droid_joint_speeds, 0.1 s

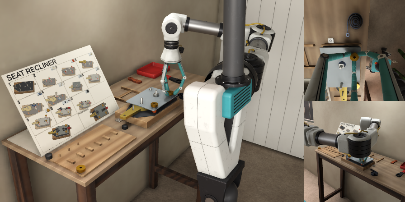R joints 99 81 -86 110 -87 98 58, 432 -385 69, 0 -1 -100, -88 48 0, 23, tips 0 -19 198, 16 9 198, -16 8 199. Torso joints 279. Base. Camera -307 791 708, 52 -73 -44, -81 -58 1

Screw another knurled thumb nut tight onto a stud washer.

[-0.07, 0.01, 0.05, -0.01, 0.00, -0.02, 2.16, 0.95, 0.000, 0.029, -0.011, -0.030, -0.010, -0.019, 0.019, -0.012, -0.010, 0.000, 0.000, 0.000, 0.00]
